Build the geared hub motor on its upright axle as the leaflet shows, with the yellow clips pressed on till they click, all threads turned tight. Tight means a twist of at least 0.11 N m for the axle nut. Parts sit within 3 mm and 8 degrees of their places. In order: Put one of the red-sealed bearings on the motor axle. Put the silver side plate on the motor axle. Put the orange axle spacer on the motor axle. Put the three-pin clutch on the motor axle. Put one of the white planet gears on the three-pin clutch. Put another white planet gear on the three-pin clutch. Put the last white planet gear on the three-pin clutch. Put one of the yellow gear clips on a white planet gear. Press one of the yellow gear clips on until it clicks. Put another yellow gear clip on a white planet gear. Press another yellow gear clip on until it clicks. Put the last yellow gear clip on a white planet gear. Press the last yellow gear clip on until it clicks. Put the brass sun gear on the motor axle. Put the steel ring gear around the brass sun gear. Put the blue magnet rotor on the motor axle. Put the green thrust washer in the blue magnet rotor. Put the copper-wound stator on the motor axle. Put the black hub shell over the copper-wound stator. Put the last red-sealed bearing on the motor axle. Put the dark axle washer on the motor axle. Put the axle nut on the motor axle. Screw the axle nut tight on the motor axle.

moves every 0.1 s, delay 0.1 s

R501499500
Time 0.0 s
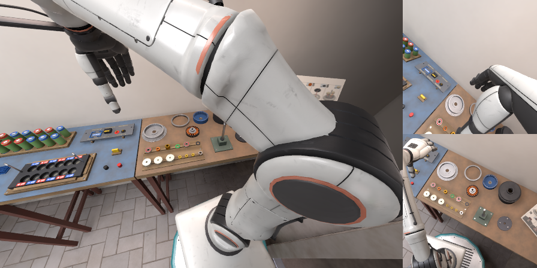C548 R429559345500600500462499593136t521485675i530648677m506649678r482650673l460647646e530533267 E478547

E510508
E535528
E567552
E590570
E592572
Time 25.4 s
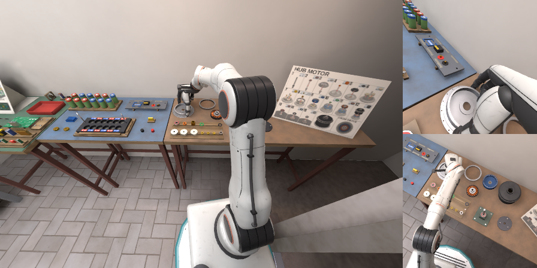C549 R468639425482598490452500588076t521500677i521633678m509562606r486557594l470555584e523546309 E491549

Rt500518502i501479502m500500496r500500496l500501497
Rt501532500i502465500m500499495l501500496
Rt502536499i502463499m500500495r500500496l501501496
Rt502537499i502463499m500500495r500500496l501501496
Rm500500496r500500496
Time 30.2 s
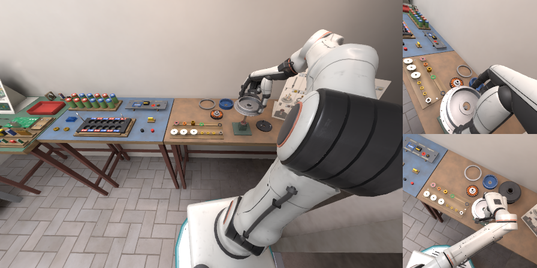C549 R557599384484598490453501588075t521502677i521631678m509564589r486561580l469559572e539533272 E491549

R500524499
R500530499
R500532499
R500532499
R500530499
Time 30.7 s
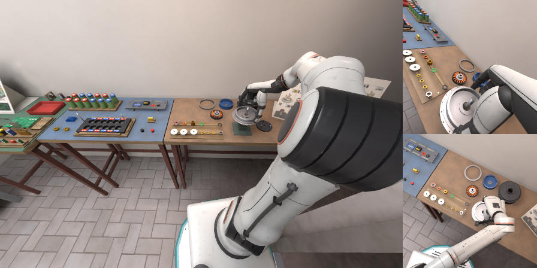C549 R557614383484598490452501588075t521502677i521631678m509564589r486561580l469559572e539533274 E491549

R500527499
R500519499
R500512500
R500505499
hold
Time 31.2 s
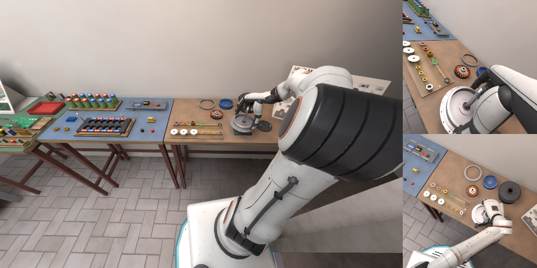C549 R557626384484598490453501588075t522502677i521631678m509564589r486561580l469559572e541534276 E491549

R500500499
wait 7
R500501499t501527500i502472500
Rt500509501i500491501
Rt500499500i500501500
Rt500499500i500501500
Rt500498500i500501500
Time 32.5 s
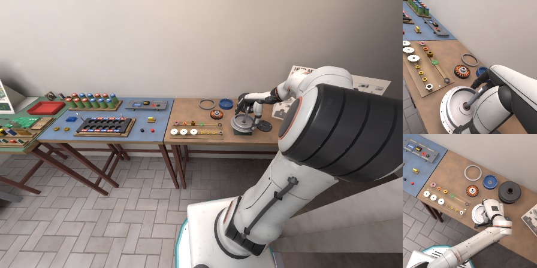C549 R558626384484598490453501588078t521500677i521633678m509564589r486561580l469559572e541534276 E491549

Rt500498500i500502500
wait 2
R499498500i500501500m500498507r500497504l501498505
R499493500t500499500i500501500m500499508r500496506l500498504
R500488500m500500508r500498508l501497508
R500485499t500499500m500500508r500499505l500499505
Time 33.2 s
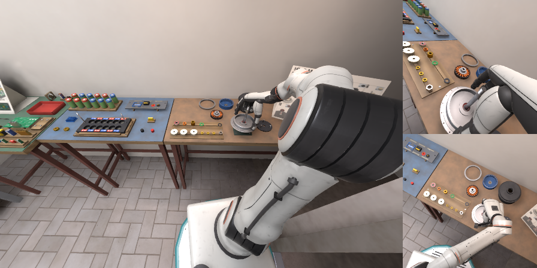C549 R557625384484598490453501588081t521497677i521636678m509563596r486558585l469557576e541534276 E491549

R500487499m500499507l500500504
R500492499i500501500m500499505r500500503l501500502
Rr500500503l501500502
Rr500500503l501500502
Rm500500501r500500503l500500502
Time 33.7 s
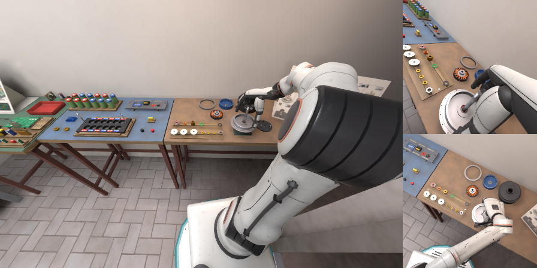C549 R557620383484598490453501588082t521496677i521637678m509562605r486557591l470556583e540533275 E491549

R501497500t500502500i500497500l500499502
R504489502t500507500i500491500
R506479505t500511500i500488500
R502474508t500510500i501488500
R493473510499500501500t500510500i501488500
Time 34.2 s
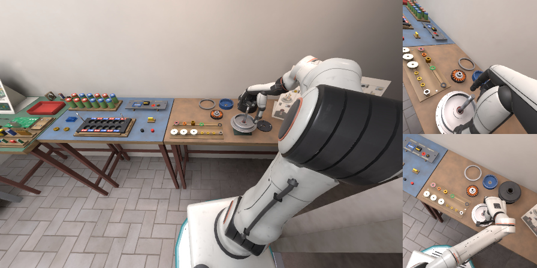C549 R559614385484598490453501588068t521505677i521626678m509562605r486557594l469555585e540533275 E491549

R477480509t500510499i500488498
R461489507500500501500t500509500i500488491
R449498505500500502500t500508498i501488483
R445505503500500502500t500509492i502488482
R445510501500500502500t501511484i502490489
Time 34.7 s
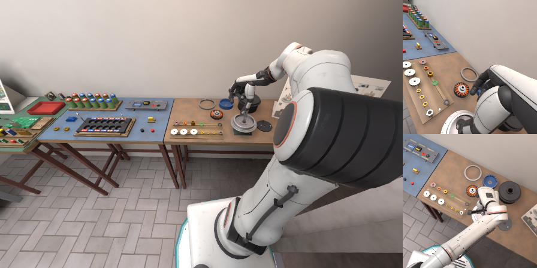C549 R541608389482598489453501588041t521520675i522604664m509562605r486557594l469555585e538533274 E491549

R446513500500500502500t500506487i501490496
R447515500500500503500t500504489i501494499
R446517499t501507492i500495500
R448518499500501502500t502511495i501496500
R447520498500501503500t502510498
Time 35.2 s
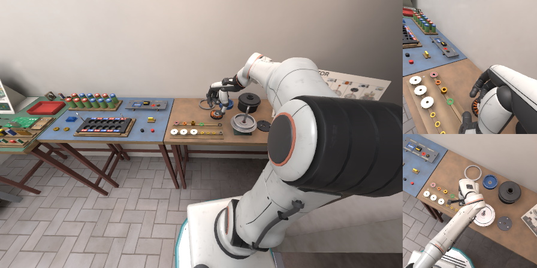C549 R511616389479597487452502588022t523533656i524592657m509562605r486557594l469555585e535533271 E491549

R449522498t501507499i500498500
R450523499500500502500t501502500
R451525499500500503500t500501500
R453527499t500502500
R464527499501501502500t500503498i501495498m500500499r500500499l501500499
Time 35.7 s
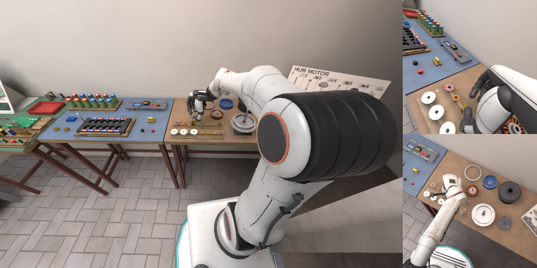C549 R484628389476596485452502588012t524542655i525590657m509562605r486557594l469555585e533533274 E491549

R476525500501501502500t500501500i500499500m499500500r499500500l501500500
R488516501t500501500
R497506500m500500501r500500501
hold
hold
